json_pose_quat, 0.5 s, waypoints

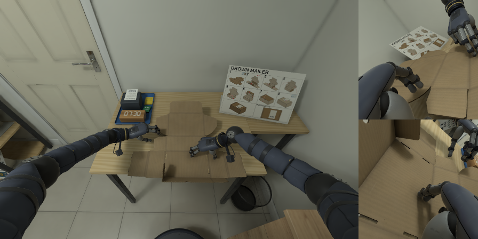R 509 -124 15, 2 3 -100, 15 99 3, 96, tips 15 -12 122, 24 106 124, 6 106 126, -10 40 66, -22 39 60. L 605 137 54, 23 -57 -79, -31 73 -61, 50, tips 15 -14 124, 24 -79 126, 6 -79 125, -10 -40 66, -21 -39 60. Base. Head 0 48. Camera 127 0 718, 67 0 -74, 0 -100 0
{"right": {"position": [0.509, -0.124, 0.015], "rotation": [0.011, 0.074, 0.997, 0.015], "gripper": 0.096, "thumb": [0.015, -0.012, 0.122], "index": [0.024, 0.106, 0.124], "middle": [0.006, 0.106, 0.126], "ring": [-0.010, 0.040, 0.066], "little": [-0.022, 0.039, 0.060]}, "left": {"position": [0.605, 0.137, 0.054], "rotation": [0.063, -0.186, 0.927, -0.319], "gripper": 0.050, "thumb": [0.015, -0.014, 0.124], "index": [0.024, -0.079, 0.126], "middle": [0.006, -0.079, 0.125], "ring": [-0.010, -0.040, 0.066], "little": [-0.021, -0.039, 0.060]}, "base": [0.000, 0.000, 0.000], "head": [-0.002, 0.836]}

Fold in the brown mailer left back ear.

{"right": {"position": [0.503, -0.127, 0.000], "rotation": [0.000, 0.071, 0.997, -0.001], "gripper": 0.088, "thumb": [0.019, -0.008, 0.123], "middle": [0.008, 0.097, 0.128], "ring": [-0.010, 0.040, 0.067], "little": [-0.021, 0.039, 0.060]}, "left": {"position": [0.609, 0.113, 0.033], "rotation": [0.065, -0.192, 0.926, -0.318], "thumb": [0.015, -0.015, 0.124], "middle": [0.006, -0.080, 0.125]}, "head": [-0.004, 0.838]}
